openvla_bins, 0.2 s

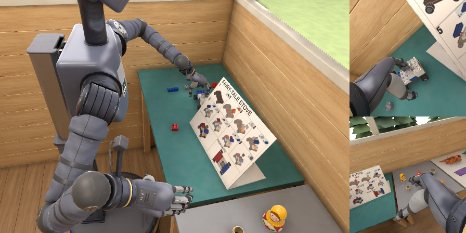R -19 175 672, 21 9 97, 94 27 -22, 96, tips 15 -12 123, 21 106 124, 4 106 125, -13 107 122, -28 104 102. L 131 -121 1428, -4 74 67, -99 8 -15, 71, tips 15 -3 124, 24 -88 125, 6 -89 124, -10 -40 65, -21 -39 59. Base. Camera 1723, 5 -74 -67

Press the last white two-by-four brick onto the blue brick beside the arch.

128 128 128 128 128 128 255 128 128 128 128 128 128 128 128 128 128 128 128 128 128 128 127 136 135 128 128 128 193 128 128 128 128 128 128 129 129 128 128 128 128 128 128 128 128 128 128
